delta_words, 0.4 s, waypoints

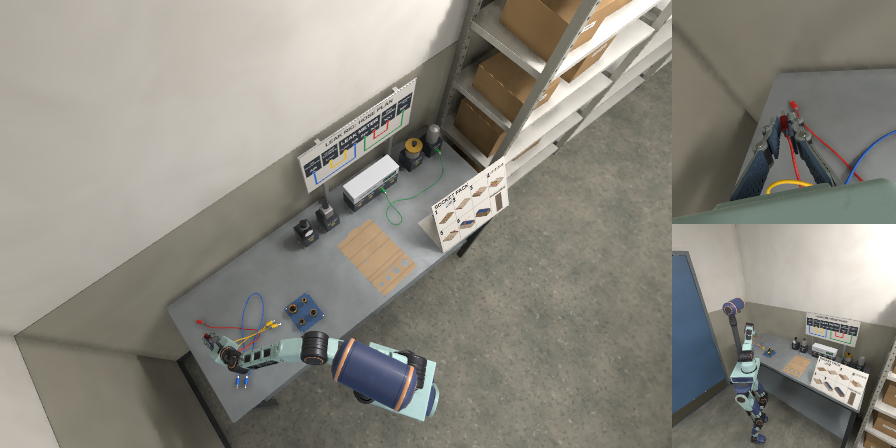R -646 1734 203, -69 59 41, 52 0 86, 14. Base. Camera 2737, -5 92 38, 100 6 0

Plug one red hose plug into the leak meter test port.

R right 56 up 137 away 18 tipaway 2 ccw 5 tipleft 4 close 14
